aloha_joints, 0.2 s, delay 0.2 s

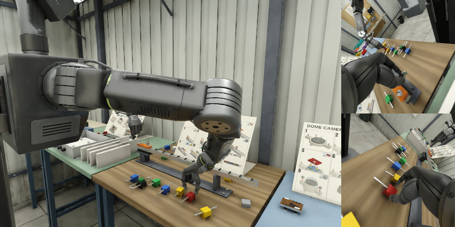R joints 81 62 -119 93 -49 42 90, 433 -267 46, 0 0 -100, 0 100 0, 20, tips 13 17 105, 13 62 105, 6 36 62, -8 34 55, -18 33 50. L joints 88 41 -107 79 131 -67 -90, 509 164 151, -1 0 -100, 39 92 0, 4, tips 13 -26 104, 14 -48 106, 6 -36 58, -8 -34 51, -18 -34 46. Torso joints 828. Base. Camera -132 -663 454, 74 65 -17, 66 -75 -1
[1.532, 0.724, -1.866, 1.372, 2.295, -1.173, -1.577, 0.05, 0.013, -0.026, 0.104, 0.014, -0.048, 0.106, 0.006, -0.036, 0.058, -0.008, -0.034, 0.051, -0.018, -0.034, 0.046, 1.421, 1.082, -2.077, 1.617, -0.852, 0.726, 1.578, 0.24, 0.013, 0.017, 0.105, 0.013, 0.062, 0.105, 0.006, 0.036, 0.062, -0.008, 0.034, 0.055, -0.018, 0.033, 0.050, 0.828, 0.000, 0.000, 0.000]

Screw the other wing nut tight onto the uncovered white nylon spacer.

[1.549, 0.669, -1.858, 1.232, 2.324, -1.108, -1.446, 0.00, 0.013, -0.033, 0.103, 0.014, -0.042, 0.104, 0.006, -0.036, 0.058, -0.009, -0.035, 0.051, -0.017, -0.034, 0.046, 1.413, 1.079, -2.076, 1.611, -0.849, 0.723, 1.571, 0.25, 0.013, 0.017, 0.105, 0.013, 0.062, 0.105, 0.006, 0.036, 0.062, -0.008, 0.034, 0.054, -0.018, 0.033, 0.050, 0.831, 0.000, 0.000, 0.000]
